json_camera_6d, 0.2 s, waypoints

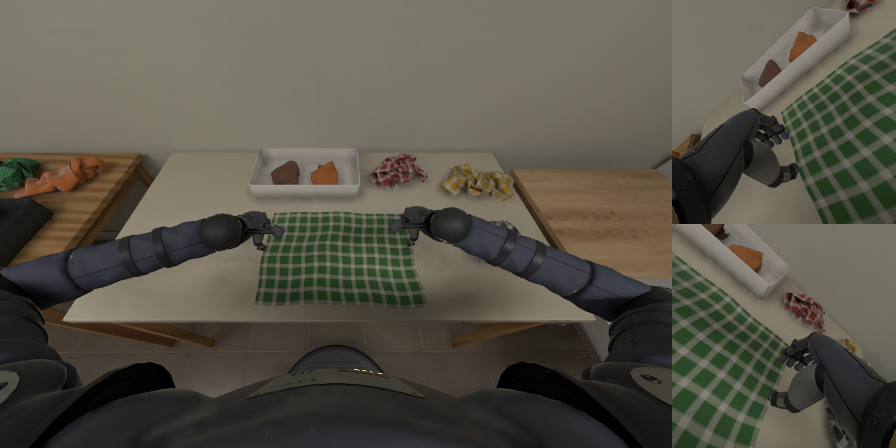R 210 29 667, 0 57 82, -3 -82 57, 47, tips 15 15 124, 21 77 125, 4 77 125, -12 77 122, -27 81 109. L -208 44 656, 0 58 82, 0 82 -58, 40, tips 15 -19 124, 21 -75 126, 4 -75 125, -13 -75 122, -27 -78 109. Base. Head 0 55. Camera 1467, 0 -57 -82
{"right": {"position": [0.210, 0.029, 0.667], "rotation": [-1.000, 0.023, -0.018, -0.030, -0.821, 0.571], "gripper": 0.047, "thumb": [0.015, 0.015, 0.124], "index": [0.021, 0.077, 0.125], "middle": [0.004, 0.077, 0.125], "ring": [-0.012, 0.077, 0.122], "little": [-0.027, 0.081, 0.109]}, "left": {"position": [-0.208, 0.044, 0.656], "rotation": [1.000, -0.002, 0.001, 0.002, 0.816, -0.578], "gripper": 0.040, "thumb": [0.015, -0.019, 0.124], "index": [0.021, -0.075, 0.126], "middle": [0.004, -0.075, 0.125], "ring": [-0.013, -0.075, 0.122], "little": [-0.027, -0.078, 0.109]}, "base": [0.000, 0.000, 0.000], "head": [0.000, 0.960]}

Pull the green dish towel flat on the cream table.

{"right": {"position": [0.225, 0.039, 0.663], "rotation": [-1.000, 0.011, -0.011, -0.016, -0.816, 0.577], "gripper": 0.041, "thumb": [0.015, 0.018, 0.124], "index": [0.021, 0.074, 0.125], "middle": [0.004, 0.075, 0.125], "ring": [-0.012, 0.075, 0.122], "little": [-0.027, 0.078, 0.109]}, "left": {"position": [-0.204, 0.045, 0.659], "rotation": [1.000, -0.010, 0.007, 0.012, 0.817, -0.577], "gripper": 0.040, "thumb": [0.015, -0.020, 0.124], "index": [0.021, -0.075, 0.125], "middle": [0.004, -0.075, 0.125], "ring": [-0.013, -0.075, 0.122], "little": [-0.027, -0.078, 0.109]}, "base": [0.000, 0.000, 0.000], "head": [-0.002, 0.960]}
